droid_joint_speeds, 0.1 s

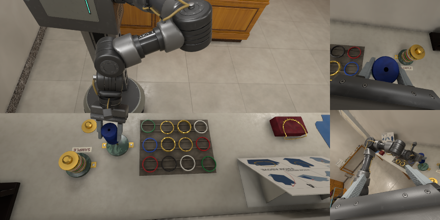R joints 116 20 -47 131 -66 2 -6, 330 65 515, 22 88 -42, 83 -39 -40, 110. L joints 109 36 -111 116 -64 -27 -16, 607 228 165, 61 -3 -79, -6 -100 0, 54. Torso joints 735. Base. Camera 790 377 765, -45 6 -89, -5 99 9

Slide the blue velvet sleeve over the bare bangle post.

[0.00, 0.00, 0.00, -0.01, 0.00, 0.00, -0.01, 0.00, -0.16, 0.00, -0.04, -0.04, 0.10, -0.15, -0.07, 0.56, -0.002, 0.000, 0.000, 0.00]
